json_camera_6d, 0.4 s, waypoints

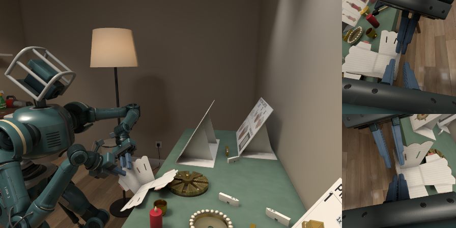R -200 244 900, 61 49 62, 77 -55 -33, 1. L -191 232 945, 24 73 -64, -78 54 33, 19. Base. Camera 1291, -1 -98 -22
{"right": {"position": [-0.200, 0.244, 0.900], "rotation": [-0.184, -0.678, 0.711, 0.769, -0.551, -0.326], "gripper": 0.001}, "left": {"position": [-0.191, 0.232, 0.945], "rotation": [-0.585, -0.417, -0.696, -0.776, 0.539, 0.328], "gripper": 0.019}, "base": [0.000, 0.000, 0.000]}

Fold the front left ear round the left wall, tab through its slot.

{"right": {"position": [-0.200, 0.244, 0.900], "rotation": [-0.185, -0.678, 0.711, 0.768, -0.551, -0.326], "gripper": 0.003}, "left": {"position": [-0.191, 0.232, 0.945], "rotation": [-0.586, -0.412, -0.697, -0.772, 0.546, 0.326], "gripper": 0.008}, "base": [0.000, 0.000, 0.000]}
